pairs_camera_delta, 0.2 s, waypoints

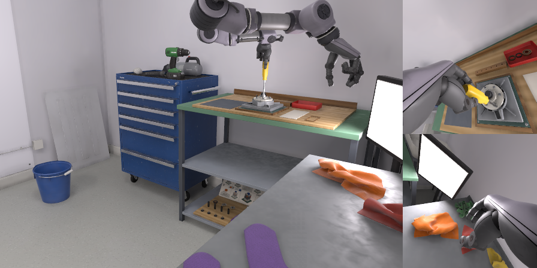R 439 -164 1002, -2 96 28, 100 2 -2, 41, tips 15 19 124, 23 75 126, 5 75 125, -11 40 66, -27 38 59. L 352 -373 1750, -6 96 28, -21 26 -94, 20, tips 15 -28 124, 22 -64 125, 5 -62 125, -12 -43 56, -28 -40 50. Base. Camera 1243, 1 -96 -29

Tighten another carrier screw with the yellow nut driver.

R: position x=+0 y=+0 z=+0 rotation rx=+0.2 ry=+0.1 rz=+0.1 grip=+1 thumb thumb_x=+0 thumb_y=+0 thumb_z=+0 index index_x=+0 index_y=+0 index_z=+0 middle middle_x=+0 middle_y=+1 middle_z=+0 ring ring_x=+0 ring_y=+0 ring_z=+0 little little_x=+0 little_y=+0 little_z=+0 | L: position x=+1 y=-1 z=+0 rotation rx=+1.0 ry=-29.5 rz=-8.0 grip=-15 thumb thumb_x=+6 thumb_y=-37 thumb_z=-16 index index_x=-2 index_y=+24 index_z=-10 middle middle_x=+0 middle_y=+14 middle_z=-6 ring ring_x=+0 ring_y=+0 ring_z=+0 little little_x=+0 little_y=+0 little_z=+0 | base forward=+0 left=+0 turn_left=+0.0
